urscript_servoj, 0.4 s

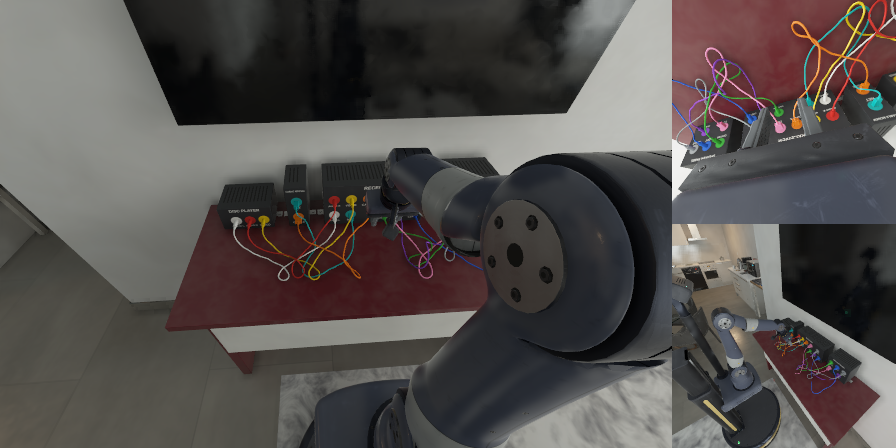R joints 3 10 102 1 45 -1, 477 -19 206, 38 -1 -92, 3 100 0, 40. Torso joints 403. Base. Head -6 46. Camera 21 145 676, 69 -7 -72, -10 -100 0
servoj([0.0493, 0.1717, 1.7872, 0.0099, 0.7916, -0.0248])
rq_move(163)
set_torso([0.403])
set_base([0.000, 0.000, 0.0000])
set_head([-0.0995, 0.7982])

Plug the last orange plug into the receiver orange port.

halt
